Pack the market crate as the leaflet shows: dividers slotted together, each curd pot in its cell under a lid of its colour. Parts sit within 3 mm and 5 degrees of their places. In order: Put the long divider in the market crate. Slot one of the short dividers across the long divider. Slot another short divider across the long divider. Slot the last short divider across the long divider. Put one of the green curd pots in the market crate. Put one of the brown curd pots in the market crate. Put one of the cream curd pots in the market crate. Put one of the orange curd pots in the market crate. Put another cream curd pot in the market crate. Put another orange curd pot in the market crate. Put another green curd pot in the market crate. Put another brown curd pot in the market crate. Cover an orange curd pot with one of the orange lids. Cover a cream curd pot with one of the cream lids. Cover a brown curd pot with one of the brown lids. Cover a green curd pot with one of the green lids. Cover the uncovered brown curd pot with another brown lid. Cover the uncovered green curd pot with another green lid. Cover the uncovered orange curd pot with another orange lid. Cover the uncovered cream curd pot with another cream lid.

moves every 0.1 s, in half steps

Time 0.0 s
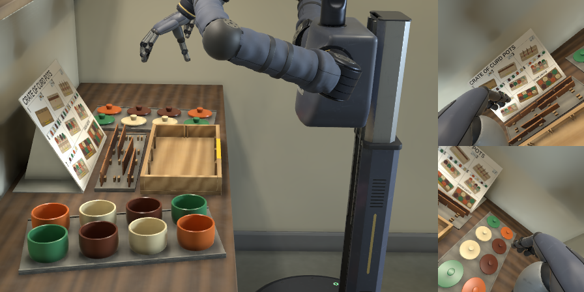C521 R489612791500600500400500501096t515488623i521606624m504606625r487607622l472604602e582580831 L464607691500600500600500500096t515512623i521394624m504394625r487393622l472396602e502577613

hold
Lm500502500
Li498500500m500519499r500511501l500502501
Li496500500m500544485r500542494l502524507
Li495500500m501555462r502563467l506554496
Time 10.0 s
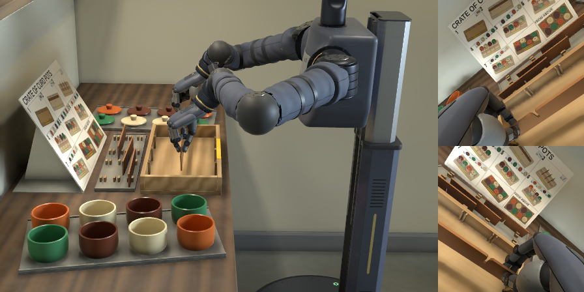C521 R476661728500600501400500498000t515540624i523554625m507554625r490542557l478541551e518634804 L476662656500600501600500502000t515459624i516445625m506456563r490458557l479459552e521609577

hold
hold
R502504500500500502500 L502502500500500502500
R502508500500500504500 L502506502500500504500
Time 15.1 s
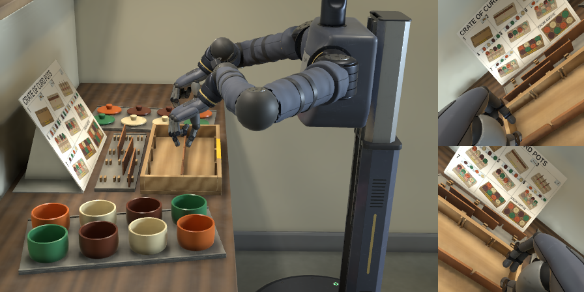C521 R476658727496600498400496499014t515533624i523561625m507562626r490540566l479539559e518632805 L477657655496600498600504502005t515468624i515439626m507457574r490460566l479461560e521607577

hold
B504500500
B516500500
B528500500
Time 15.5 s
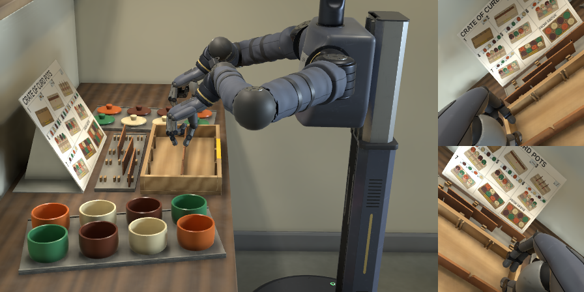C521 R473657727495600498400495499014t515533624i523561625m507562626r490540566l479539559e515632806 L474657655495600498600505502005t515468624i515439626m507457574r490460566l479461560e518607577

B530500500
B521500500
hold
hold
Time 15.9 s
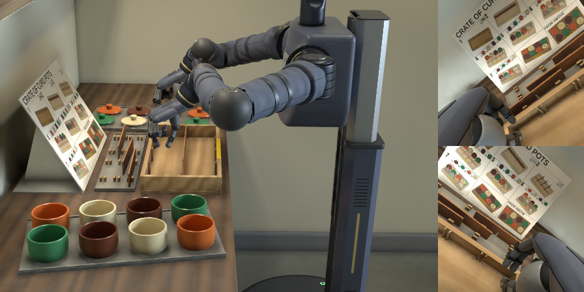C521 R463658727497600498400497499014t515533624i523561625m507562626r490540566l479539559e506633806 L464658655496600498600504502005t515468624i515439626m507457574r490460566l479461560e509607577

hold
hold
hold
R494504500
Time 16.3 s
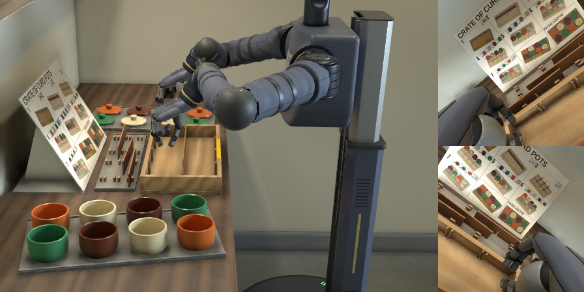C521 R464658727496600498400496499014t515533624i523561625m507562626r490540566l479539559e507632806 L465658655496600498600504502005t515468624i515439626m507457574r490460566l479461560e509607577

L502500500
hold
hold
hold
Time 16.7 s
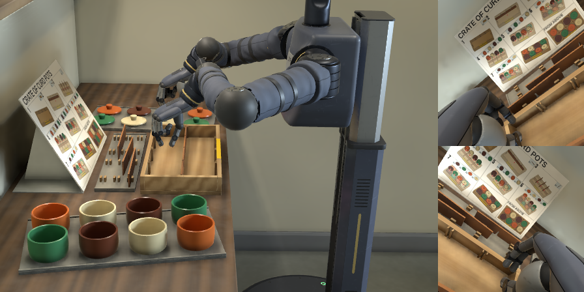C521 R465658727496600498400496499014t515533624i523561625m507562626r490540566l479539559e507632806 L466658655496600498600504502005t515468624i515439626m507457574r490460566l479461560e509607577

R484506499 L495500486500504500500
R468510496 L492496469500508500500
R442516493502500498500 L485494443500514498500
R418522491 L477494419500520498500
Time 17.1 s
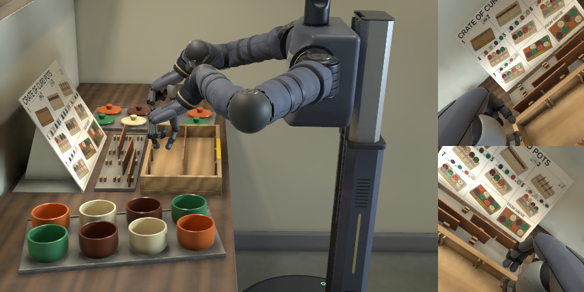C521 R455660726497600499400497499014t515532624i523561625m507562626r490540566l479539559e505633803 L463657647497600498600503494005t515468624i515439626m507457574r490460566l479461560e517606572

R402528490502498498500 L469492402502522498500
R398530490502498498500 L470492398502524498500
R400530492e472498462 L470490398500526498500
R408526493500500500500 L470490396500526498500
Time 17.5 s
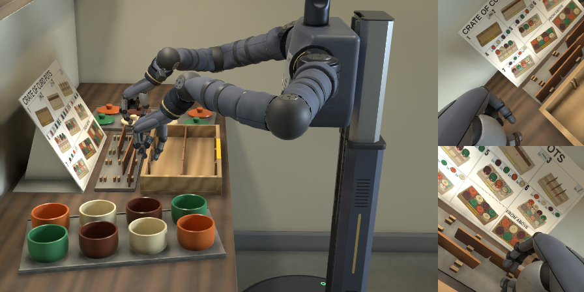C521 R434667724499600500400499498014t515532624i523561625m507562626r490540566l479539559e499634796 L456655624498600499597502475005t515468624i515439626m507457574r490460566l479461560e536606562

R430518496500500500500 L470490396500526498500
R456514496 L470492396500526498500
R480506499 L470492398500526500500
L472490400500526500500
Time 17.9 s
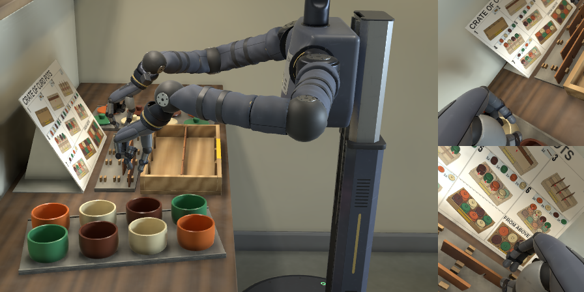C521 R425669724500600500400500497014t515532624i523561625m507562626r490540566l479539559e496634791 L450653602499600500591501458005t515468624i515439626m507457574r490460566l479461560e545606559

L473492404498524498500
R500500500 L475492412500522498500e484494503
L480496435500518498500
L486498459498512500500
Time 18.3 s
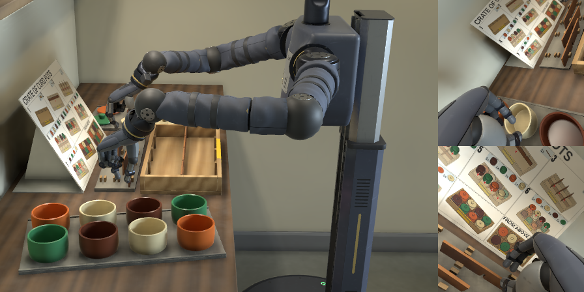C521 R425669724499600500400499497014t515532624i523561625m507562626r490540566l479539559e496633791 L445652585500600501583500445005t515468624i515439626m507457574r490460566l479461560e542605560

L495498482
hold
hold
L500500500500500500500
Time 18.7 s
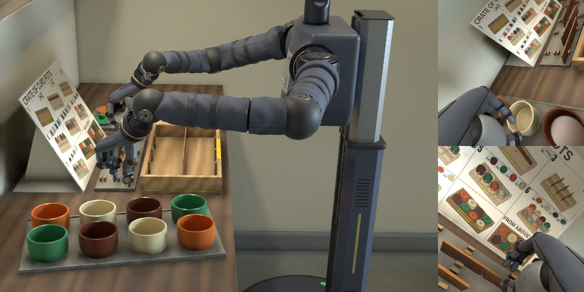C521 R426669724499600500400499497014t515532624i523561625m507562626r490540566l479539559e496633791 L445652584500600500583500444005t515468624i515439626m507457574r490460566l479461560e541605560

hold
R500502500 Lt500504500i500496500
R500510500 Lt500512500i500488500
R502522500 Lt500520500i500480500
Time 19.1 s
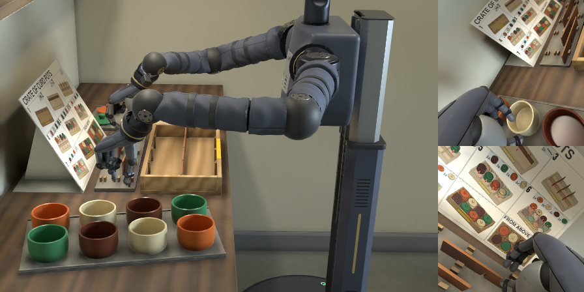C521 R425671724499600500400499497014t515532624i523561625m507562626r490540566l479539559e497634791 L445652584500600500583500444016t515475625i515431626m507457574r490460566l479461560e541605560

R502530500502500498500 Lt500525500i500475500
R500532500 Lt500526500i500474500
R500526500 Lt501519500i500479499
R500522502 Lt500513500
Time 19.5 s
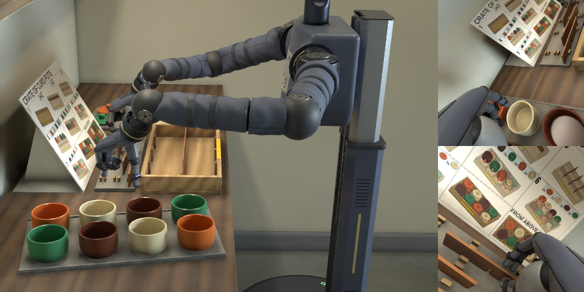C521 R426677724500600501400500497014t515532624i523561625m507562626r490540566l479539559e497636790 L444652584500600500583500444060t515504625i515400625m507457574r490460566l479461560e541605560

R500514502 Lt500507499
hold
hold
hold
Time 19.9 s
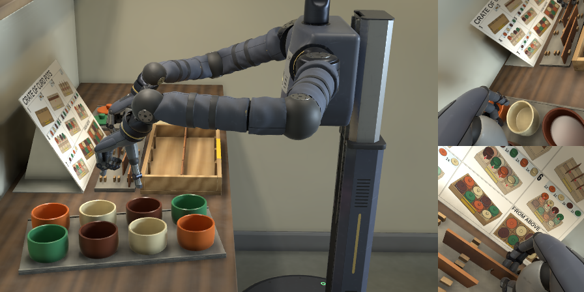C521 R426678724500600501400500497014t515532624i523561625m507562626r490540566l479539559e498637790 L444652584500600500583500444066t515508624i515398625m507457574r490460566l479461560e541605560

Rt500504500i500495500m500494499
hold
Rt500504500i500495500m500494500
Rt500504500i500495500m500495500
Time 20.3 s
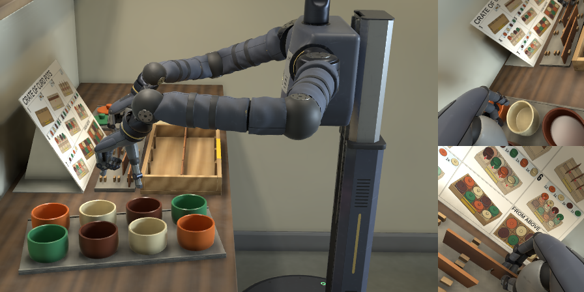C521 R426678724500600501400500497004t515536624i524556625m507556625r490540566l479539559e498637790 L444652584500600500583500444066t515509624i515398625m507457574r490460566l479461560e541605560

Rt500504500i500495500m500495500
Rt500504500i500495500m500495500
Rt501504499i500498499m499498499
Rt501509497i499497498m499497498r500500498l500500498
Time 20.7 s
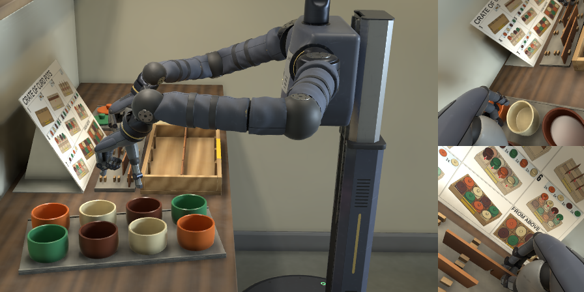C521 R426678724500600501400500497001t515537625i524553626m506553626r490540566l479539559e498637790 L445652584500600500583500444066t515509624i515398625m507457574r490460566l479461560e541605560

Rt502514494i498496497m499496496r500500497
Rt502512495l501500497
R500494500t501512496i498493498m499493497r500500497
R500484500i499492498r500500497l501501497
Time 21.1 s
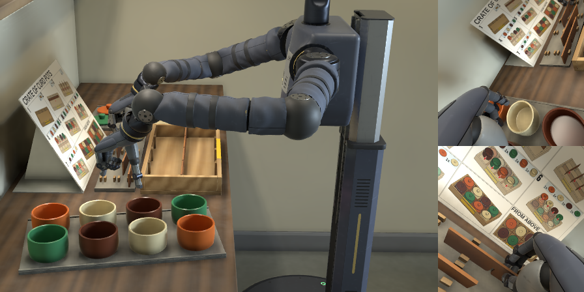C521 R426677724500600501400500497000t515539624i523554625m506553625r491540562l479539556e498637790 L444652584500600500583500444066t515509624i515398625m507457574r490460566l479461560e541605560

R500474500
R502468500r499500497l500500498
R506458494500494500500m500494497l500500498
R513444483500484500500t502513495r500501497l500500498
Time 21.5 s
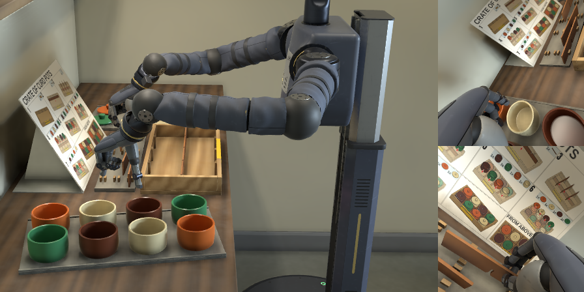C521 R426669723500600501400500494000t514538624i524552626m506553625r490540559l479540553e497635790 L444652584500600500583500444066t515509624i515398625m507457574r490460566l479461560e541605560

R524442471500474500500
R532454462500466500500r500501498l500501498
R535468456498464500500e492484502
R535478454498462500500
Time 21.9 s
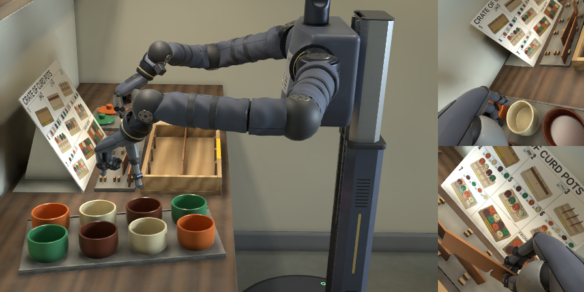C521 R432661715500600500404500473000t515538624i524552626m506553625r490541557l479541551e495630791 L445652584500600500583500444066t515509624i515398625m507457574r490460566l479461560e541605560

R535486454500462498500r499502499l500501499
R535490454500462498500
R537494452500462500500
R537494454498462500500
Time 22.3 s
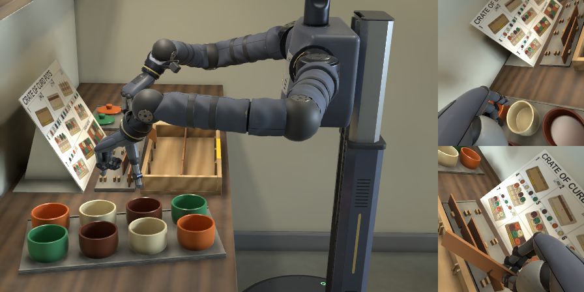C521 R441658704500600501417500444000t515538624i524552626m506553625r490543556l478542551e494630789 L444652584500600500583500444066t515509624i515398625m507457574r490460566l479461560e541606560

R537496454498462500500
R537498452500464500500
R537500450500464500500
R537500450500462500500
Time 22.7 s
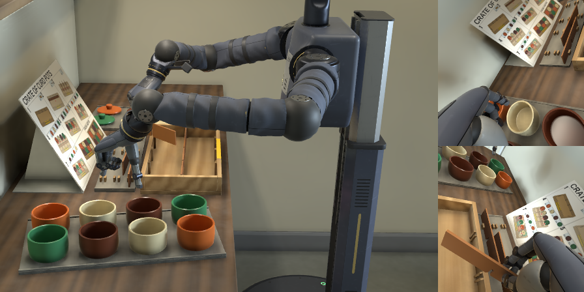C521 R449658693500600500436500423000t515538624i524552626m506553625r490543556l478542551e492630785 L444652584500600500583500444066t515509624i515398625m507457574r490460566l479461560e541606560

R537502452500462498500
R537500452500462498500
R539500452498462500500
R539500450498464500500
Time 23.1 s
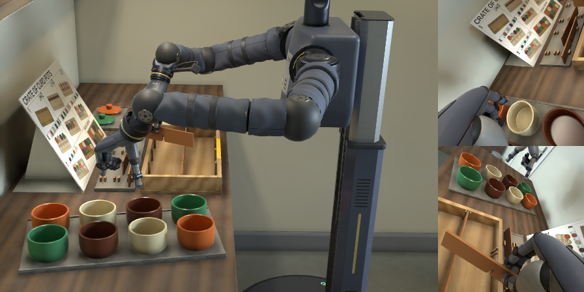C521 R457658683500600500461500408000t515538624i524552626m506553625r490543556l478542551e490631779 L444652584500600500583500444066t515509624i515398625m507457574r490460566l479461560e541606560

R541502450500464500500e488496465
R541502450500462500500
R539504450500464500500
R539506452500466498500
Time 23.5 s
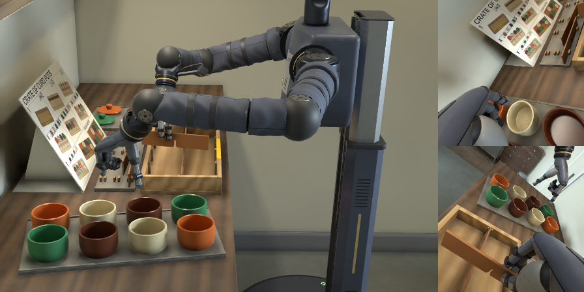C521 R466659672500600501488501401000t515538624i524552626m506553625r490543556l478542551e487631771 L444652584500600500583500444066t515509624i515398625m507457574r490460566l479461560e541606560

R532508462498470498500
R523508475498480500500
R513508487500490500500
R504502494500496500500
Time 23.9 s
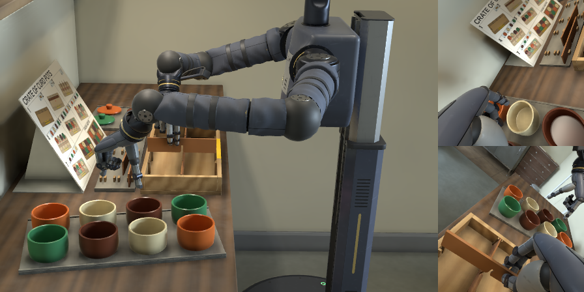C521 R470661667500600501501501400000t515538624i524552626m506553625r490543556l478542551e487632765 L445652584500600500583500444066t515509624i515398625m507457574r490460566l479461560e541606560

R500500500
hold
hold
R502500500496500500500
R502502502492502498500
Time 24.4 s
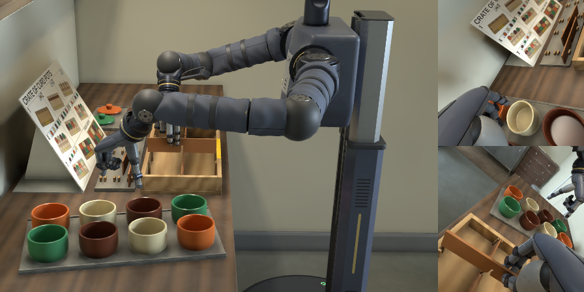C521 R470661666500600499501499400000t515538624i524552626m506553625r490543556l478542551e487632765 L444652584500600500583500444066t515509624i515398625m507457574r490460566l479461560e541606560

R500510502490502495500
R500518502488502493500
R500522502492502494500
R500522500
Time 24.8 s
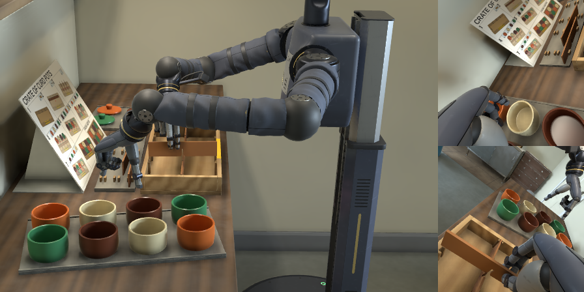C521 R471664667505600492500492400000t515538624i524552626m506553625r490543556l478542551e489637768 L444652584500600500583500444066t515509624i515398625m507457574r490460566l479461560e541606560

R500520500500500498500
R500518500500500498500
R496510500
R494504500
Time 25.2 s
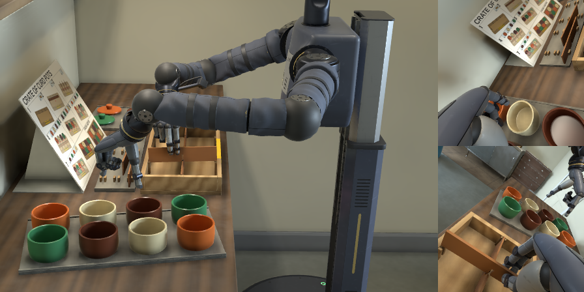C521 R470668666506600492499492400000t515538624i524552626m506553625r490543556l478542551e490639767 L444652584500600500583500444066t515509624i515398625m507457574r490460566l479461560e541606560

R498504500
R502508500500500504500t501512496i498493497
R502512502500500506500
R504514502500500506500
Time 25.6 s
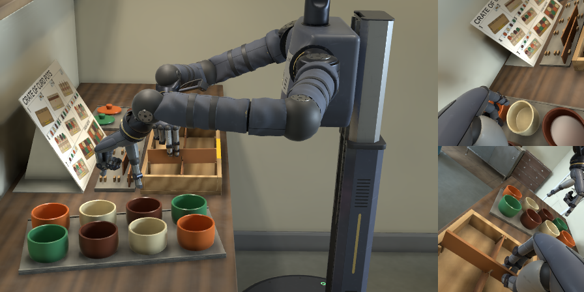C521 R470669666504600492500492400000t514538624i524552625m506553625r490543556l478542551e490640768 L445652584500600500583500444066t515509624i515398625m507457574r490460566l479461560e541606560

R502512500
hold
R502500500
hold
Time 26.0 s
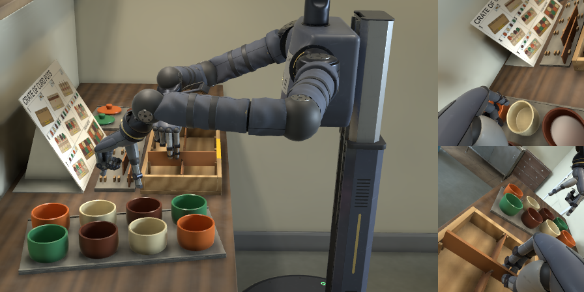C521 R470671666502600492500492400000t514538624i524552625m506553625r490543556l478542551e491640768 L444652584500600500583500444066t515509624i515398625m507457574r490460566l479461560e541606560

R500500500
R500510500
R500520500
R500526500
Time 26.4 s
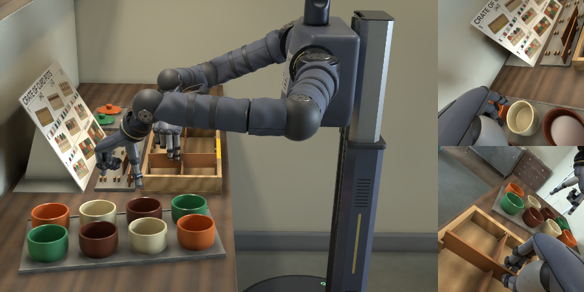C521 R470673666502600492500492400000t514538624i524552625m506553625r490543556l478542551e491641768 L444652584500600500583500444066t515509624i515398625m507457574r490460566l479461560e541606560

R500526500
R500522502
R500514502
R500506500
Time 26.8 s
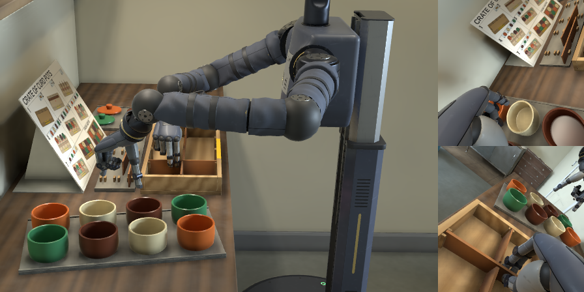C521 R470677666502600492500492400000t514538624i524552625m506553625r490543556l478542551e492644768 L445652584500600500583500444066t515509624i515398625m507457574r490460566l479461560e541606560

R500504500
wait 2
R500508500
R500510500
R500510502
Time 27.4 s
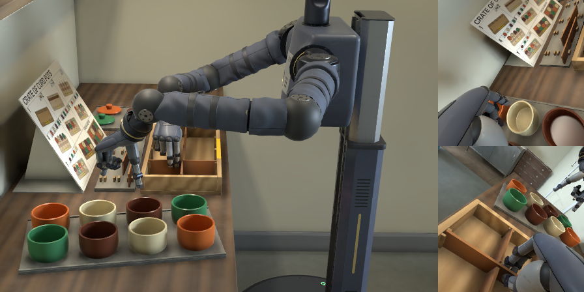C521 R470678666502600492500492400000t514538624i524552625m506553625r490543556l478542551e493644768 L445651584500600500583500444066t515509624i515398625m507457574r490460566l479461560e541606560

hold
hold
R500510500t500509497i499495498m500496498
Rt500503499i499498499m500499499
Rt500499500i500501500m500501500
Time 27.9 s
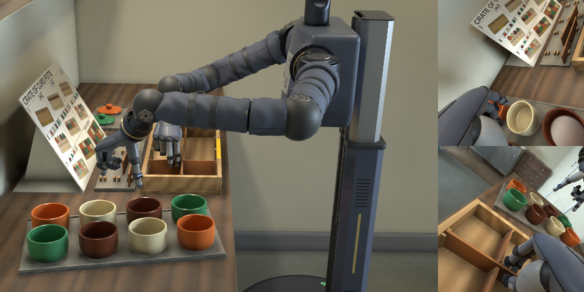C521 R470678666502600492500492400000t514538624i524552625m506553625r490543556l478542551e493644768 L445652584500600500583500444066t515509624i515398625m507457574r490460566l479461560e541606560

Rt500498500i500502500m500502500
Rt500497500i500503500m500503500
Rt500496500i500504500m500504500
Rt501495500i500507500m500506500r500498504l500499504
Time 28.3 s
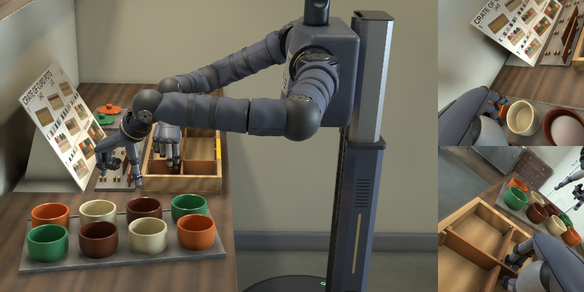C521 R470679666502600492500492400006t514534624i523555625m506556625r490543556l478542551e493644768 L444652584500600500583500444066t515509624i515398625m507457574r490460566l479461560e541606560

Rt501498500r500499504l500499503
Rr500498507l501498506
Rl500500503
R500498500r500500504l500500503
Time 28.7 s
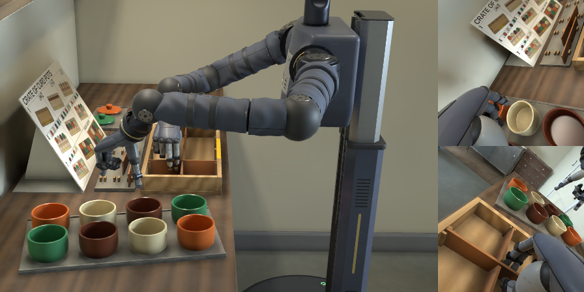C521 R470679666502600492500492400014t515532624i524561625m506561625r490540563l478540556e493644768 L444652584500600500583500444066t515509624i515398625m507457574r490460566l479461560e541606560

R500484500r500500502l500500502
R500468502500502500500r500500502
R494458508500510500500
R483458513500520500500r500500501l501500501e489474515
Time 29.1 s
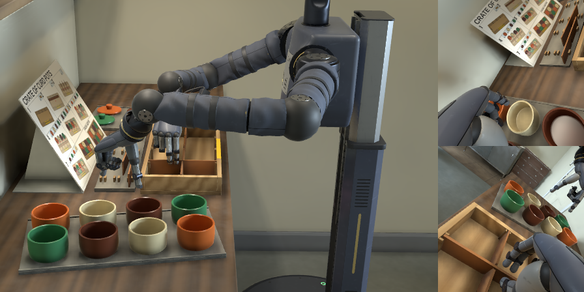C521 R470673667502600492496492400014t515532624i524561625m506561625r490540565l478540558e492642769 L444652584500600500583500444066t515509624i515398625m507457574r490460566l479461560e541606560

R477470519502528498500e493482512 Le500494500
R473486524502536498500e501490520
R471496524502538500500l500499501
R471498524502538500500
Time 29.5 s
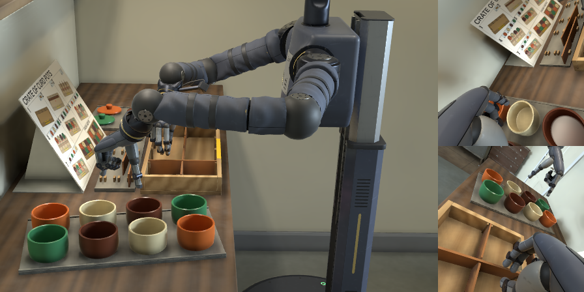C521 R464669672501600493472493404014t515532624i524561625m506561625r490540566l479539559e491639773 L444652584500600500583500444066t515509624i515398625m507457574r490460566l479461560e541605560

R471500524502538498500
R471500524502538498500
R471500524502538500500
R471500524502540500500
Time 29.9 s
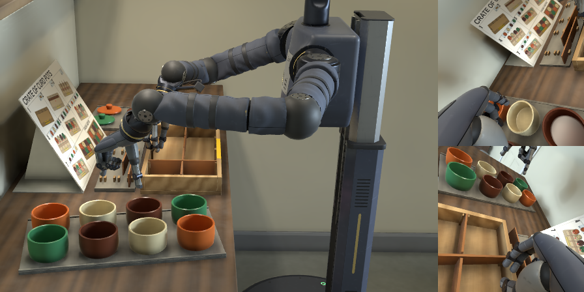C521 R457669677500600494446495416014t515532624i524561625m506561625r490540566l478539560e492639776 L444652584500600500583500444066t515509624i515398625m507457574r490460566l479461560e541605560

R471502524502540498500
R471500522502538498500
R471500522502538500500
R471500524502538500500
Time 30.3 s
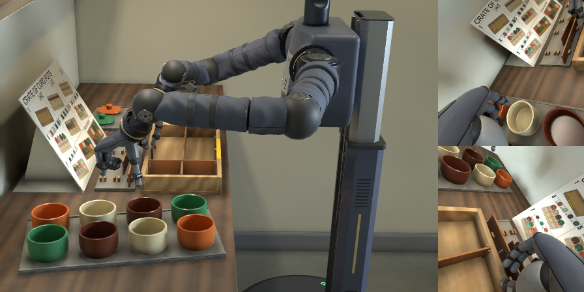C521 R451669682499600495423497436014t515532624i524561625m506561625r490540566l478539560e493640775 L444652584500600500583500444066t515509624i515398625m507457574r490460566l479461560e541605560

R473500524504538500500
R471500524504538498500
R471500522502538498500
R471498522502538500500
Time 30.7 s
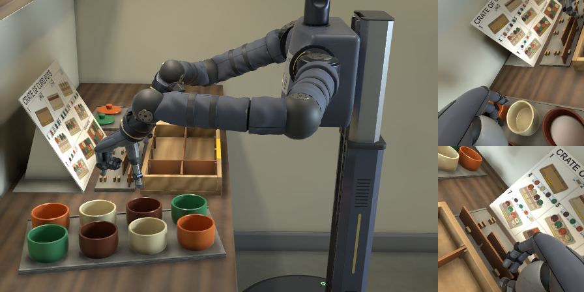C521 R444669688500600497408499461014t515532624i524561625m506561625r490540566l478539560e492640773 L445652584500600500583500444066t515509624i515398625m507457574r490460566l479461560e541605560

R471498524502538500500
R471500524502538498500e491490485
R473500522502536498500
R475500521504534500500
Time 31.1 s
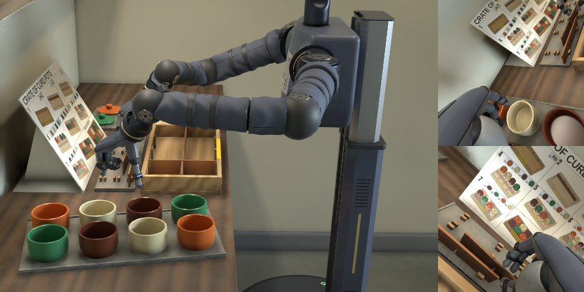C521 R438669693500600499401500488014t515532624i524561625m506561625r490540566l478539560e491639770 L445652584500600500583500444066t515509624i515398625m507457574r490460566l479461560e541605560

R481500517502526500500
R487500511502516500500
hold
R498500500500502500500
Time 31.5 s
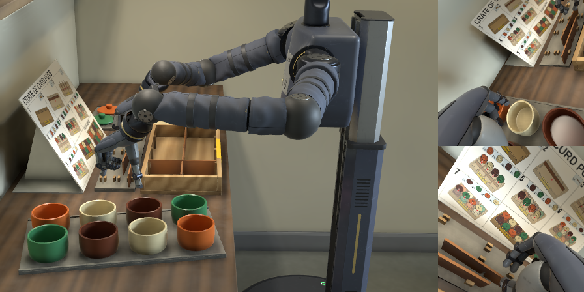C521 R435669695500600500400500502014t515532624i524561625m506561625r490540566l478539560e490639768 L444652584500600500583500444066t515509624i515398625m507457574r490460566l479461560e541605560

hold
hold
R500510502
R500522502
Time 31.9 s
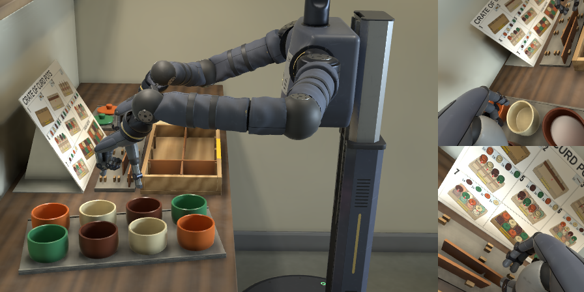C521 R435670695500600500400500502014t515532624i524561625m506561625r490540566l478539560e490639768 L444652584500600500583500444066t515509624i515398625m507457574r490460566l479461560e541605560

R500530502
R502532500
R502528500
R500522500
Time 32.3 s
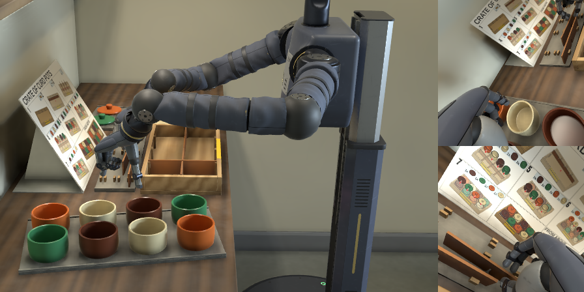C521 R435676695500600500400500502014t515532624i524561625m506561625r490540566l478539560e492642768 L444652584500600500583500444066t515509624i515398625m507457574r490460566l479461560e541605560

R500512500
R500504500
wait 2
Rt500504500i500496500m500496500
hold
